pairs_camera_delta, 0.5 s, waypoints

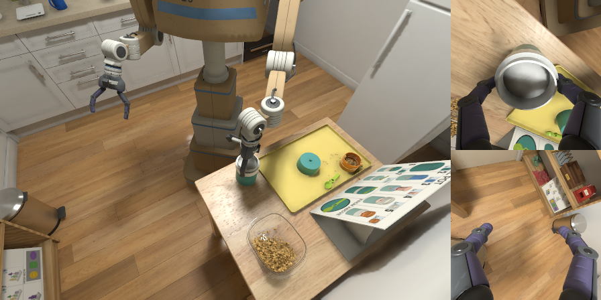R -465 -151 851, -25 92 31, -96 -19 -22, 106, tips 0 -62 146, 0 61 147. L 85 55 818, 2 59 81, 39 -75 53, 83, tips 0 51 145, 0 -49 147. Base. Camera 805, -2 -58 -82

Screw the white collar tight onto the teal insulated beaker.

R: position x=+0 y=+0 z=+0 rotation rx=+0.1 ry=+0.0 rz=+0.0 grip=-1 thumb thumb_x=+0 thumb_y=+0 thumb_z=-1 index index_x=+0 index_y=+0 index_z=+0 | L: position x=+2 y=+2 z=+6 rotation rx=+1.4 ry=+37.2 rz=+52.2 grip=-15 thumb thumb_x=+0 thumb_y=-40 thumb_z=-7 index index_x=+0 index_y=+56 index_z=-18 | base forward=+0 left=+0 turn_left=+0.0
